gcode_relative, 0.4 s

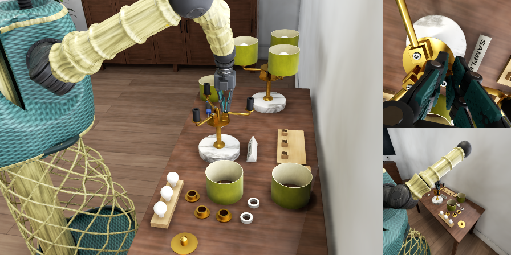R 662 -271 222, -1 0 -100, 78 -63 0, 9. Base. Camera 0 -1370 937, 35 77 -53, 89 -46 -7

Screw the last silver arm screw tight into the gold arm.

G91 G1 X4.5 Y-6.0 Z-0.5 A0.1 B-0.3 C-26.5 S0.0
